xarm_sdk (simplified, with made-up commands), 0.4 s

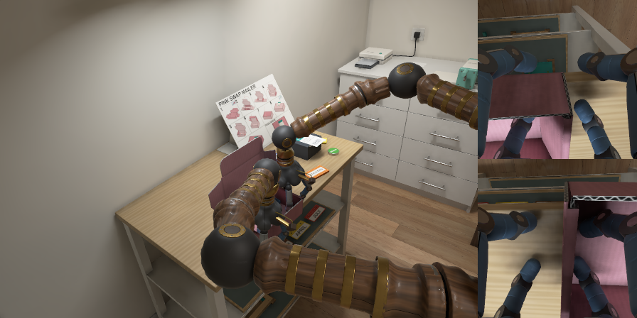R 778 -132 820, 0 -5 -100, 73 68 -3, 64, tips 0 -46 179, 42 6 177, -1 37 177, -46 0 179. L 720 104 830, 9 8 -99, -67 74 -1, 72, tips 0 46 179, 46 0 179, 1 -45 179, -46 0 179. Base. Camera 172 698 1683, 60 -59 -54, -74 -67 -10
right.set_servo_cartesian([778.2, -132.1, 820.3, -178.0, 2.0, 133.2])
right.set_gripper_position(277)
right.move_thumb(0.0, -45.8, 178.9)
right.move_index(42.1, 6.4, 176.7)
right.move_middle(-0.8, 37.5, 177.0)
right.move_ring(-46.0, -0.1, 178.9)
left.set_servo_cartesian([720.3, 104.4, 829.5, -179.6, 7.0, -137.5])
left.set_gripper_position(312)
left.move_thumb(0.0, 46.0, 179.1)
left.move_index(45.8, -0.1, 179.3)
left.move_middle(1.2, -45.4, 179.0)
left.move_ring(-45.8, 0.1, 179.1)
base.move(0.0, 0.0, 0.0)

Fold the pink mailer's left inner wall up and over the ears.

right.set_servo_cartesian([776.1, -136.5, 803.9, -176.6, 3.5, 133.1])
right.set_gripper_position(333)
right.move_thumb(0.0, -45.1, 178.8)
right.move_index(54.7, 4.0, 182.7)
right.move_middle(0.4, 51.0, 181.0)
right.move_ring(-46.4, -0.1, 178.9)
left.set_servo_cartesian([723.2, 132.3, 829.6, -179.1, 6.2, -137.4])
left.set_gripper_position(313)
left.move_index(45.8, -0.2, 179.2)
left.move_middle(-0.5, -45.7, 179.5)
left.move_ring(-45.7, 0.0, 179.2)
